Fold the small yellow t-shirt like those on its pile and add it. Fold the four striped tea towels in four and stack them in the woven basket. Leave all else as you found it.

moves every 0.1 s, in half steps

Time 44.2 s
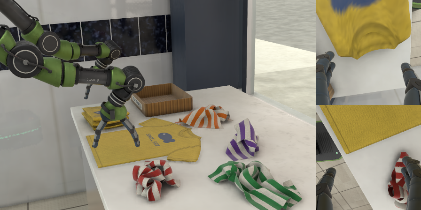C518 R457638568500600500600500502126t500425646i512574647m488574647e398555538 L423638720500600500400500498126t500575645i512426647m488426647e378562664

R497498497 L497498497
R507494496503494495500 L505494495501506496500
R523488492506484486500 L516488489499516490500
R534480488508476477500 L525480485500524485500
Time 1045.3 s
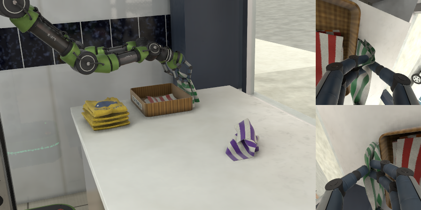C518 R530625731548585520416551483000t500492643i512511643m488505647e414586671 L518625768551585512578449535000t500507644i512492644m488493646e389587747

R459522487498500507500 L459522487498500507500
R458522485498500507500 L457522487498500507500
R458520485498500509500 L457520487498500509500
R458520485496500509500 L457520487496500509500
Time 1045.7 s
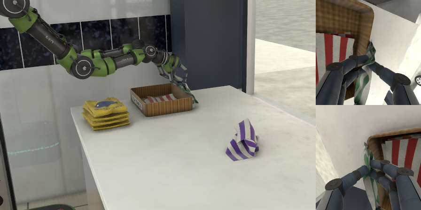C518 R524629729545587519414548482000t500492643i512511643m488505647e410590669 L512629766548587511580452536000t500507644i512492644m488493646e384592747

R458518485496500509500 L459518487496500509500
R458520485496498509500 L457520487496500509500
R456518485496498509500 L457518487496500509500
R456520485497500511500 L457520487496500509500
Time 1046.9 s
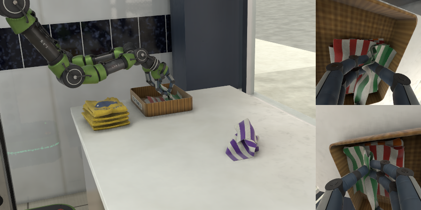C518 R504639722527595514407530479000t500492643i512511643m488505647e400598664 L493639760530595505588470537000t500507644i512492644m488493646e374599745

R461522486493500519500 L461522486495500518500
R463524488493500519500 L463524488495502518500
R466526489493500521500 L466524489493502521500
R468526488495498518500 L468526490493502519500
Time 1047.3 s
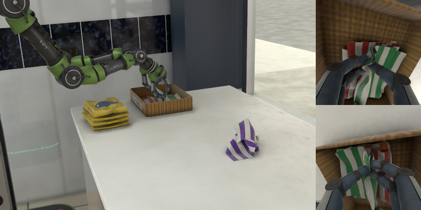C518 R498643721518598511404520478000t500492643i512511643m488505647e399598663 L487643758521598502590480538000t500507644i512492644m488493646e373600745

R475518493496498514500 L475518493496500514500
hold
hold
hold
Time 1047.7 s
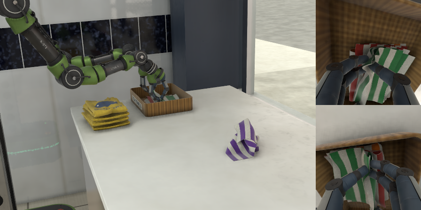C518 R495645720512599509404513477000t500492643i512511643m488505647e399598663 L484645757515599500591486538000t500507644i512492644m488493646e373600745

hold
hold
hold
hold
R499500498 L498500501
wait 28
R493502498 L493502498501500502500
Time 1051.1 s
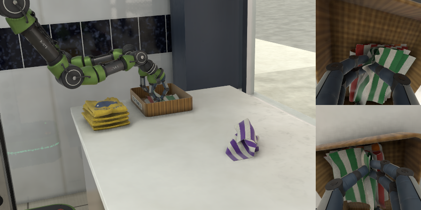C518 R496645720511599509404513477000t500492643i512511643m488505647e399598663 L484646757515599500591486538000t500507644i512492644m488493646e373600745

R486504496501502502500 L488504495
R482508495 L482508495499500502500
R479508493 L479508493499500502500
R479510493 L477508494
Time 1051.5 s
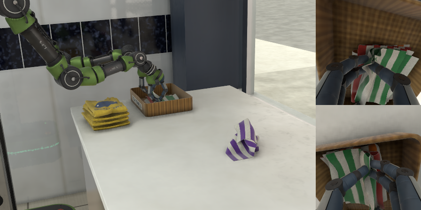C518 R494647719511599509403513477000t500492643i512511643m488505647e398599663 L482647756514599499592487538000t500507644i512492644m488493646e372600745

R480508495 L479508493499502502500
R486506496
R491504496499500502500 L491502496
hold
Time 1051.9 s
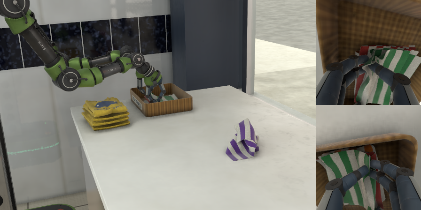C518 R491648719511599509403512477000t500492643i512511643m488505647e396600662 L480648756513599499592488537000t500507644i512492644m488493646e370601745

hold
R498498499500500500500
hold
hold
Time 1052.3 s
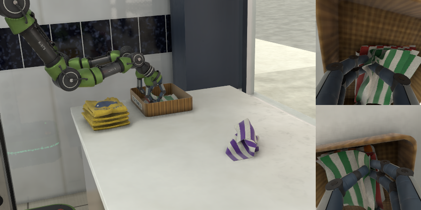C518 R491648718510599509403512477000t500492643i512511643m488505647e396600662 L480648756513599499592488537000t500507644i512492644m488493646e370601745

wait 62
R495500497499500502500 L491500498499500504500
R491502496498500507500 L484502496500500506500
R488504495498500509500 L479504493498500509500
R486504496498500509500 L477504492496500509500
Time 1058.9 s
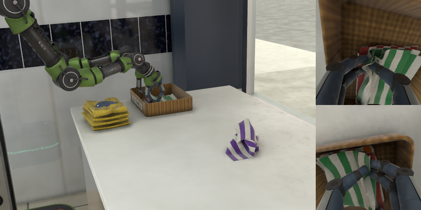C518 R490648718508599508403509477000t500492643i512511643m488505647e397600662 L478648755511599498592491537000t500507644i512492644m488493646e369601744

R486504494496498509500 L477504492496500509500
R486504494496498509500 L477504494496500509500
L482502495
hold
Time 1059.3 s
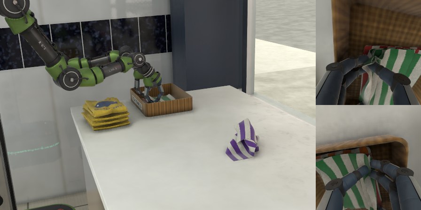C518 R488649717503600507403504476000t500492643i512511643m488505647e397600662 L475649754506600496593496537000t500507644i512492644m488493646e369602744

hold
hold
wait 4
R500496500 L501498502501500502500i500510495
R502496499499500502500t500510494i500497499m500489494 L503496503t500489493i500504498m500509495
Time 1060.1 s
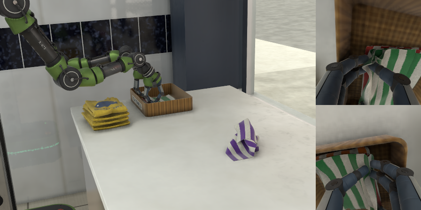C518 R488649717502600506403504476000t500492643i512511643m488505647e397600662 L474649754505600496593497537000t500507644i512492644m488493646e369602744

R504494501t500493500i500508502m500507499 L505496503t500507499i500491501m500493499
R504494501t500481502i500515503m500518500 L505496503499500502500t500519502i500482503m500481501
R504494501t500479503i500516503m500521500 L504494501t500522502i500480503m500479501
R502494501499500502500t500483502i500511501m500519500 L506494500499500502500t500517502i500486502
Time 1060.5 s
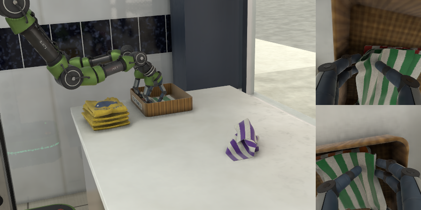C518 R489649718501600506403502476031t500475645i512525646m488521647e399599663 L475649754504600496593498537032t500525645i512476646m488476646e370601745

Rt500493501i500505501m500509500 L506494500t500507500i500494500m500493500
R502494499i500501500 L504494501t500501500
R502494499t500501500 L505494503501500502500
R502494501501500502500t500501500 L505494503m500501500
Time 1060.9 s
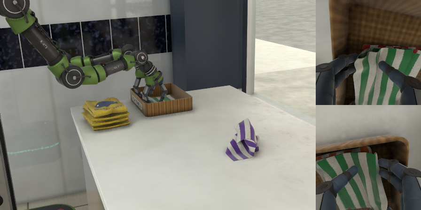C518 R490648718500600505403501476039t500471646i512527647m488527646e400598663 L477648755503600496593499537039t500528645i512473646m488472646e372600745

R502494501 L505494503499500502500
R502494501 L504494501
R504494501499500502500 L504494501
R504492501 L504492501501500502500
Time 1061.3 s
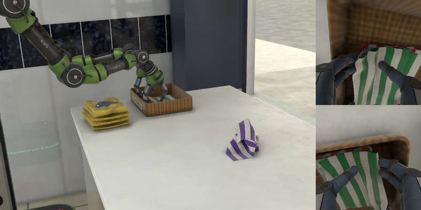C518 R490647718499600505403500476038t500472646i512527647m488527646e401597664 L478648755502600495593500537038t500528645i512473646m488473646e374599745

R502482501 L504482501
R502470499 L502470501
R500456500 L500456500
R500448500 L499448498
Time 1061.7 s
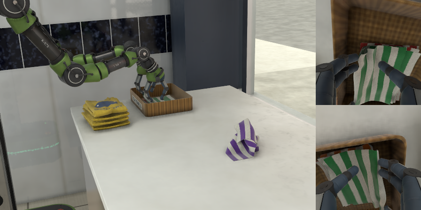C518 R491643718498600505403499476038t500472646i512527647m488527646e402596665 L478643755501600496593501537038t500528645i512473646m488473646e375598745

R500440500 L500440500
R502438501 L502438499
R502440501 L504440501
R504446501 L504446501
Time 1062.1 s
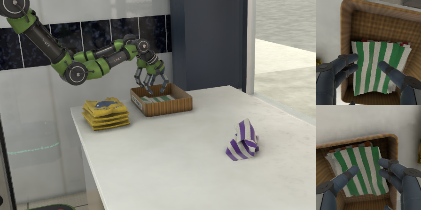C518 R492634718498600505403499476038t500472646i512527647m488527646e404595666 L479634755501600496593501537038t500528645i512473646m488473646e377597745

R502462499 L502462501
hold
hold
hold
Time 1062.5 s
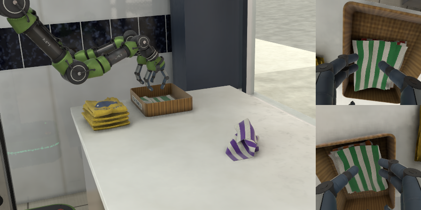C518 R492630718498600505403499476038t500472646i512527647m488527646e405594666 L479631756501600495593501537038t500528645i512473646m488473646e378596746

hold
hold
R485492475501504498500t500492500i500508500m500508500 L505498496493488496500t500501500i500499500m500499500
R469486449501508496500t500489500i500511500m500511500 L510496493486476494500
R456482427500512494500 L516496489479468491500
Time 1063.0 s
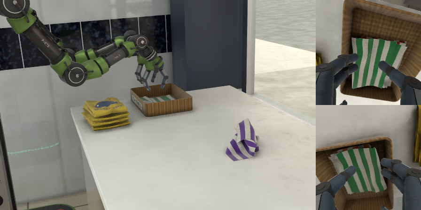C518 R490629714500600505402501478053t500464646i512534647m488534647e403596664 L480631755503600491590501543039t500529645i512472646m488473646e379596746

R452480418500514494500 L520496488477464492500
R451480416500514494500 L520496488475464493500
R451480414500514494500 L520496488475462493500
R451480416500512494500 L520496488474462491500
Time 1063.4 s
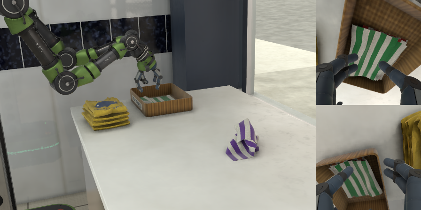C518 R483626701504600506401505486059t500461646i512538646m488538646e394603657 L484630753510597480580504560040t500529645i512472646m488472646e380595746

R451480414500512494500 L520496488474462491500
R451480416498512494500 L520496488476462490500
R451480414499514496500 L520496488477462492500
R451480416499514496500 L520496488477462492500
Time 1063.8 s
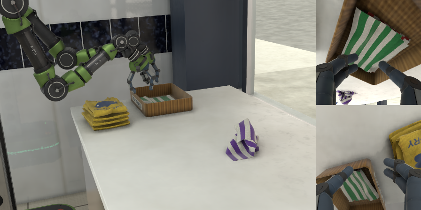C518 R475623688507600505401508492060t500461646i512538646m488538646e385607650 L487630751520593470566510574040t500529645i512472646m488472646e380595747

R451478416500514494500 L520498488475464493500
R451478416500512494500 L520498488474464491500
R449478417500512494500 L520498488474462491500
R449480417500512494500 L520496488476462490500
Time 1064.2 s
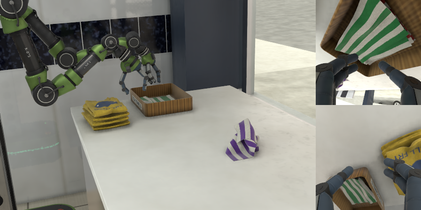C518 R468620675511599505401511499060t500461646i512538646m488538646e376610644 L491629749531588463551518584040t500529645i512472646m488472646e380595747

R452482420499512496500 L518496489477464492500
R465486441499510496500 L512498490484474494500
hold
hold
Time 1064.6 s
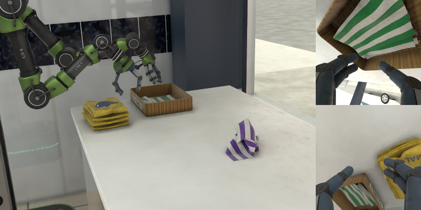C518 R463618667514599505401513504060t500461646i512538646m488538646e369611640 L493629747538583460540524589040t500529645i512472646m488472646e380595747

L500498500
R498498499
hold
hold
B500497500
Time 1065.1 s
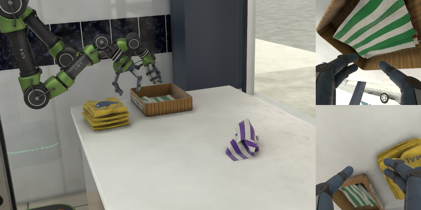C518 R463618666514599504401513505060t500461646i512538646m488538646e369611640 L494629747539583460540524589040t500529645i512472646m488472646e380595747

B500492500
B500485500
B500479500
B500474500
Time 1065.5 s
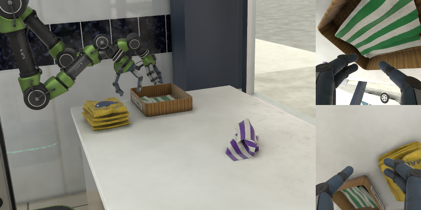C518 R464618662514599504401514504060t500461646i512538646m488538646e370611635 L495629743539583460540524589040t500529645i512472646m488472646e382595741

B500468500
B500463500
B500457500
B501453500
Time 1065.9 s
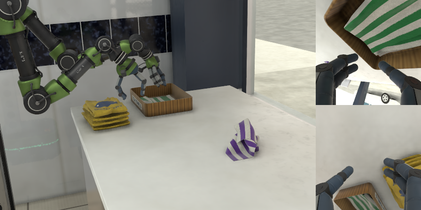C518 R469618647514599504401513504060t500461646i512538646m488538646e375611621 L499629728539583460540524589040t500529645i512472646m488472646e386595727

B501448500
B500444500
B500440500
B500437501
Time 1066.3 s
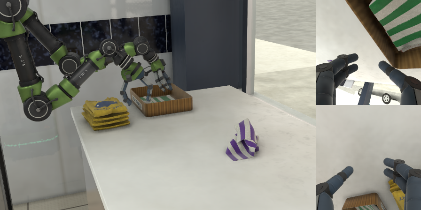C518 R476618625514599504401513504060t500461646i512538646m488538646e382611599 L507629706539583460540524589040t500529645i512472646m488472646e393595705

B501434501
B501431500
B501429500
B500428500
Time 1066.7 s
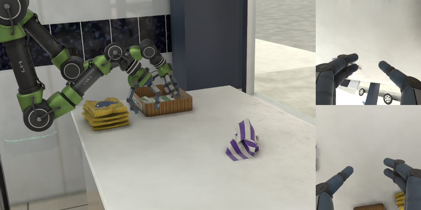C518 R485618598514599504401513504060t500461646i512538646m488538646e391611572 L515629679539583460539524589040t500529645i512472646m488472646e402595678

B500427500
B500426500
B500426500
B500426500
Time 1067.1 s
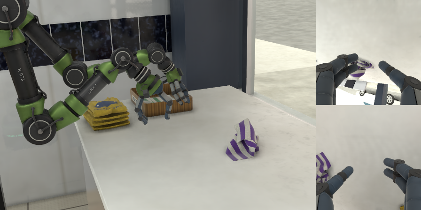C518 R494618568514599504401513504060t500461646i512538646m488538646e400611542 L524629650539583460539524589040t500529645i512472646m488472646e411595649

B501427500
B501429501
B501431500
B500434500
